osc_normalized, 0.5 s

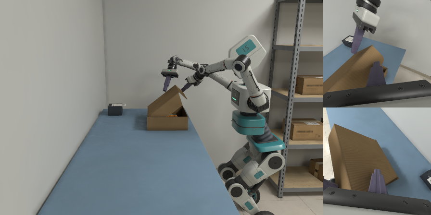R 648 -104 235, 30 50 -81, 86 -51 0, 0. L 510 -91 236, 50 -61 -62, -77 -63 0, 0. Base. Camera 712 2005 611, -2 -97 -24, -100 2 0

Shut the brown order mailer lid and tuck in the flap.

[-0.027, 0.005, -0.030, 0.000, 0.000, 0.000, 0.96, -0.005, 0.001, -0.007, 0.000, 0.000, 0.000, 0.94, 0.000, 0.000, 0.000]
